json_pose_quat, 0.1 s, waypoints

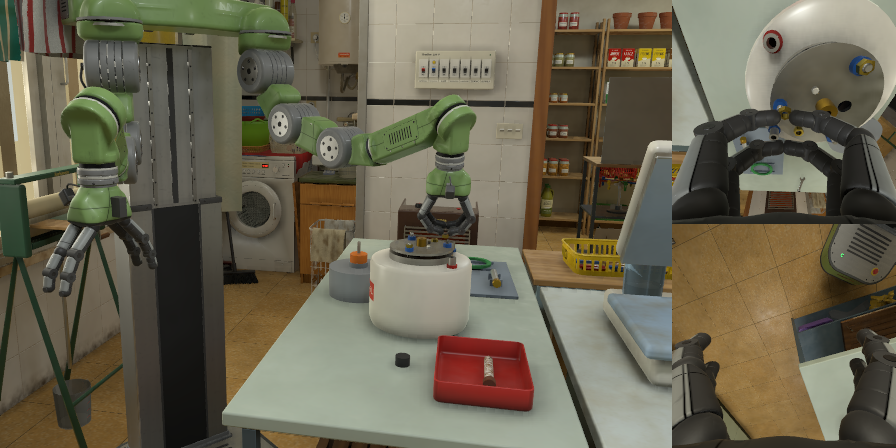R 511 -379 207, 0 -1 -100, -38 92 -1, 126, tips 19 -86 139, 18 86 140, -18 86 139, -18 -86 139. L 616 319 205, -13 14 -98, -74 -67 0, 7, tips 19 12 130, 18 -11 131, -18 -6 130, -18 6 130. Base. Camera 1479 -674 503, -76 61 -21, 62 78 1
{"right": {"position": [0.511, -0.379, 0.207], "rotation": [0.001, 0.195, -0.981, 0.004], "gripper": 0.126, "thumb": [0.019, -0.086, 0.139], "index": [0.018, 0.086, 0.140], "middle": [-0.018, 0.086, 0.139], "ring": [-0.018, -0.086, 0.139]}, "left": {"position": [0.616, 0.319, 0.205], "rotation": [0.038, -0.911, 0.402, 0.087], "gripper": 0.007, "thumb": [0.019, 0.012, 0.130], "index": [0.018, -0.011, 0.131], "middle": [-0.018, -0.006, 0.130], "ring": [-0.018, 0.006, 0.130]}, "base": [0.000, 0.000, 0.000]}

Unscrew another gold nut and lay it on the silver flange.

{"right": {"index": [0.018, 0.086, 0.139]}, "left": {"position": [0.629, 0.303, 0.205], "rotation": [0.066, -0.710, 0.698, 0.069], "gripper": 0.000, "thumb": [0.019, 0.010, 0.128], "index": [0.019, -0.005, 0.128], "middle": [-0.018, -0.002, 0.128], "ring": [-0.018, 0.002, 0.128]}}
